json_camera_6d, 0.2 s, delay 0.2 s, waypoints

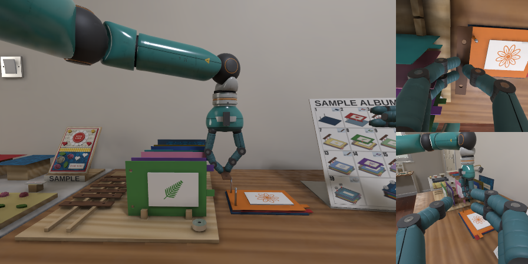R 324 -26 333, -92 -3 39, 40 -7 92, 26, tips 0 -22 145, 12 21 146, -12 21 147. L 65 84 481, 1 100 7, 100 0 -2, 3, tips 0 9 145, 12 -11 147, -12 -11 146. Base. Head 36 4. Camera 212, 0 -100 -8
{"right": {"position": [0.324, -0.026, 0.333], "rotation": [0.001, -0.997, -0.080, 0.396, -0.073, 0.916], "gripper": 0.026, "thumb": [0.000, -0.022, 0.145], "index": [0.012, 0.021, 0.146], "middle": [-0.012, 0.021, 0.147]}, "left": {"position": [0.065, 0.084, 0.481], "rotation": [0.021, -0.074, 0.997, 1.000, -0.003, -0.021], "gripper": 0.003, "thumb": [0.000, 0.009, 0.145], "index": [0.012, -0.011, 0.147], "middle": [-0.012, -0.011, 0.146]}, "base": [0.000, 0.000, 0.000], "head": [0.620, 0.077]}

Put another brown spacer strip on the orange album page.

{"right": {"position": [0.323, -0.027, 0.332], "rotation": [0.007, -0.997, -0.081, 0.396, -0.072, 0.915], "gripper": 0.026, "thumb": [0.000, -0.022, 0.146], "index": [0.012, 0.021, 0.146], "middle": [-0.012, 0.021, 0.147]}, "left": {"position": [0.066, 0.095, 0.482], "rotation": [0.023, -0.075, 0.997, 1.000, -0.009, -0.023], "gripper": 0.000, "thumb": [0.000, -0.011, 0.134], "index": [0.012, 0.006, 0.139], "middle": [-0.012, 0.004, 0.139]}, "base": [0.000, 0.000, 0.000], "head": [0.619, 0.077]}
